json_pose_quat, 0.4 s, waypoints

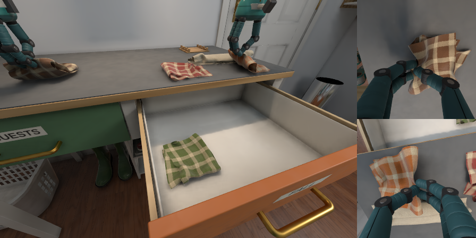R 583 -384 235, 1 0 -100, 12 99 0, 0, tips 0 -3 141, 12 7 145, -12 7 144. L 651 244 234, 1 0 -100, 100 -5 1, 0, tips 0 3 141, 12 -7 145, -12 -7 145. Base. Head -18 38. Camera 181 -27 323, 75 -24 -62, -31 -95 0
{"right": {"position": [0.583, -0.384, 0.235], "rotation": [0.004, 0.060, 0.998, 0.000], "gripper": 0.000, "thumb": [0.000, -0.003, 0.141], "index": [0.012, 0.007, 0.145], "middle": [-0.012, 0.007, 0.144]}, "left": {"position": [0.651, 0.244, 0.234], "rotation": [0.001, 0.724, 0.689, 0.004], "gripper": 0.000, "thumb": [0.000, 0.003, 0.141], "index": [0.012, -0.007, 0.145], "middle": [-0.012, -0.007, 0.145]}, "base": [0.000, 0.000, 0.000], "head": [-0.315, 0.664]}

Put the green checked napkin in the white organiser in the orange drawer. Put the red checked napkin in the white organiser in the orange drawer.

{"right": {"position": [0.543, -0.402, 0.339], "rotation": [0.001, 0.042, 0.999, 0.001], "thumb": [0.000, 0.012, 0.133], "index": [0.012, -0.007, 0.137], "middle": [-0.012, -0.007, 0.137]}, "left": {"position": [0.652, 0.240, 0.320], "thumb": [0.000, -0.010, 0.133], "index": [0.012, 0.007, 0.137], "middle": [-0.012, 0.007, 0.137]}}
